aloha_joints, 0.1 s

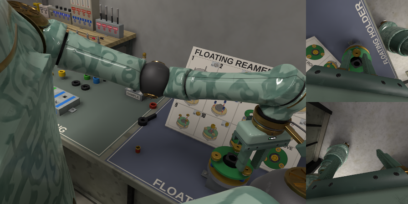R joints 92 -13 75 117 38 132 27, 321 -477 224, 0 0 -100, 0 -100 0, 110. L joints 71 2 -52 66 106 -142 -164, 546 41 127, -1 0 -100, -100 -4 1, 31. Torso joints 382. Base. Camera 221 -260 526, 21 81 -55, 98 -19 8
[1.238, 0.040, -0.902, 1.147, 1.856, -2.485, -2.859, 0.29, 1.606, -0.224, 1.304, 2.046, 0.660, 2.295, 0.479, 1.00, 0.382, 0.000, 0.000, 0.000]

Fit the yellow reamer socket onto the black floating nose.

[1.258, 0.129, -0.947, 1.272, 2.006, -2.541, -2.677, 0.28, 1.605, -0.226, 1.303, 2.048, 0.661, 2.295, 0.480, 1.00, 0.383, 0.000, 0.000, 0.000]
